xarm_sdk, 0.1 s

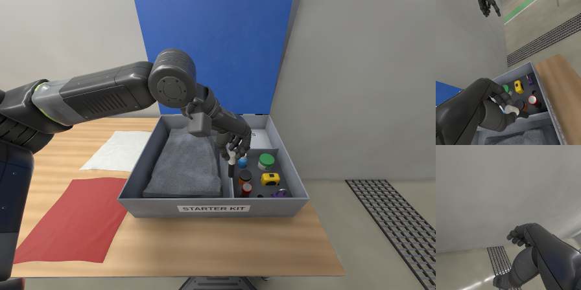R 399 -529 331, 24 -20 -95, 73 -62 31, 78, tips 15 0 124, 21 93 126, 4 93 125, -13 93 122, -27 92 108. L 379 -37 250, -1 0 -100, -28 96 0, 11, tips 16 -35 125, 21 -61 125, 4 -60 125, -13 -55 122, -28 -57 109. Base. Head 0 38. Camera 125 -2 528, 73 0 -69, 0 -100 0
right.set_servo_cartesian([398.7, -528.9, 330.5, 162.1, -0.1, 49.8])
right.set_gripper_position(693)
right.move_thumb(14.6, -0.2, 124.5)
right.move_index(21.2, 93.3, 125.5)
right.move_middle(4.0, 92.9, 125.4)
right.move_ring(-12.7, 93.3, 122.0)
right.move_little(-26.9, 92.2, 108.0)
left.set_servo_cartesian([379.5, -37.4, 249.8, 179.9, -0.4, -163.6])
left.set_gripper_position(96)
left.move_thumb(15.8, -34.7, 124.6)
left.move_index(21.0, -61.2, 124.7)
left.move_middle(3.7, -59.8, 125.1)
left.move_ring(-12.9, -55.2, 122.0)
left.move_little(-27.6, -57.3, 109.4)
base.move(0.0, 0.0, 0.0)
head.move(0.1, 38.1)

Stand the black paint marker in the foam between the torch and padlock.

right.set_servo_cartesian([399.0, -528.5, 330.8, 162.1, -0.2, 49.8])
right.move_thumb(14.6, -0.1, 124.5)
right.move_index(21.2, 93.5, 125.5)
right.move_middle(4.1, 93.1, 125.4)
right.move_ring(-12.7, 93.5, 122.0)
right.move_little(-27.5, 95.0, 106.8)
left.set_servo_cartesian([373.5, -83.1, 245.3, 180.3, 0.0, -168.6])
left.set_gripper_position(0)
left.move_thumb(16.7, -47.5, 120.5)
left.move_index(20.5, -54.2, 122.3)
left.move_middle(4.4, -54.5, 123.0)
head.move(0.2, 38.0)
